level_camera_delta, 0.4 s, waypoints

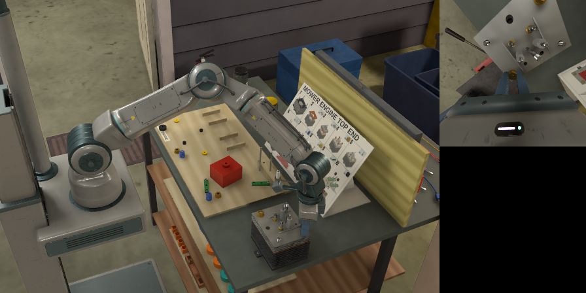R 239 1093 1002, 0 100 -1, 13 1 99, 16. Base. Camera 1926, 0 62 78, 100 0 0

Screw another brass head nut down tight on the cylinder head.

R500499501500501500515 B500500501
